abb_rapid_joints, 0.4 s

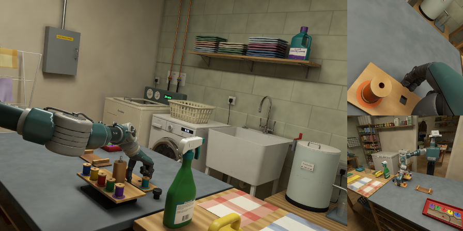R joints 77 47 -88 77 58 -52 42, 690 -254 15, 0 -2 -100, 100 -3 0, 65, tips 15 6 125, 24 86 126, 6 86 125, -9 40 61, -21 40 55. Torso joints 675. Base. Camera -59 -1075 454, 73 67 -15, 68 -72 15
MoveAbsJ [77.4,47.4,-87.7,77.3,57.8,-51.6,42.0], vmax, fine, tool0;
g_MoveTo 65.0;
Set_thumb [14.7,5.8,124.6];
Set_index [23.8,85.8,125.7];
Set_middle [6.2,85.7,124.9];
Set_ring [-9.4,39.9,61.3];
Set_little [-20.5,39.7,54.9];
Set_torso [675.0];
Set_base [0.0,0.0,0.0];

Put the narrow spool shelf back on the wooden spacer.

MoveAbsJ [78.4,48.0,-87.1,78.7,58.1,-53.3,41.9], vmax, fine, tool0;
g_MoveTo 50.0;
Set_thumb [15.4,23.2,124.3];
Set_index [22.8,76.9,125.7];
Set_middle [6.0,77.6,123.9];
Set_ring [-9.5,40.9,56.7];
Set_little [-20.8,40.4,51.9];
Set_base [0.1,0.1,0.0];
